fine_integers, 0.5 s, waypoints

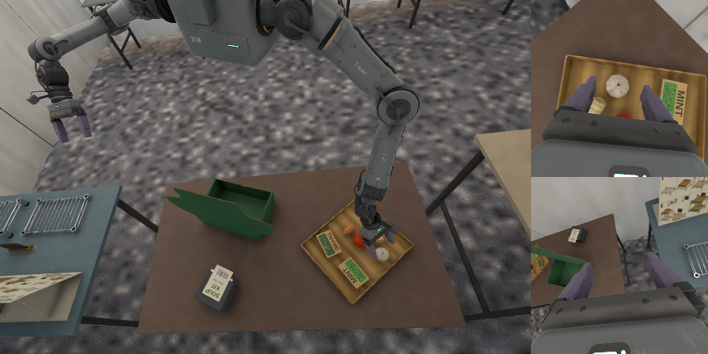R 455 -454 489, 58 39 -71, 45 -89 -13, 94. L 266 650 76, 26 51 -82, 88 -47 -1, 79. Base. Camera 656 518 1107, -41 -34 -84, -44 89 -14
45465,-45361,48877,-26086,-5478,-10160,9400,26607,64979,7640,-23327,-14025,-7356,7860,0,0,0

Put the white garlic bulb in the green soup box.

45474,-45384,48900,-26085,-5480,-10161,9400,27271,66029,2991,-23297,-14036,-7476,6523,-2,2,-1
